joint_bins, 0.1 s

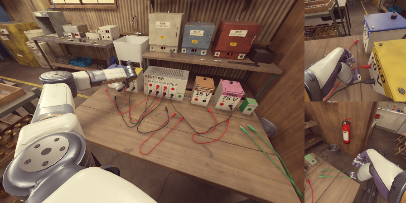R joints 113 66 -89 126 -115 95 -58, 525 -289 303, 42 28 -86, 55 -84 0, 22, tips 15 29 124, 21 65 126, 4 65 125, -12 66 122, -28 68 109. L joints 82 75 -94 84 -130 87 -29, 527 646 68, 44 20 -87, 58 -81 11, 12, tips 17 -28 106, 18 -66 108, 7 -44 74, -10 -40 66, -21 -40 59. Torso joints 664. Base. Head 39 41. Camera 116 53 543, 59 47 -66, 62 -78 0

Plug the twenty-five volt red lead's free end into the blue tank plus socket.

128 128 128 128 128 128 128 57 128 128 128 128 128 128 128 128 128 128 128 128 128 128 128 124 131 127 121 126 121 126 31 128 128 128 128 128 128 128 128 128 128 128 128 128 128 128 128 128 128 128 128 128
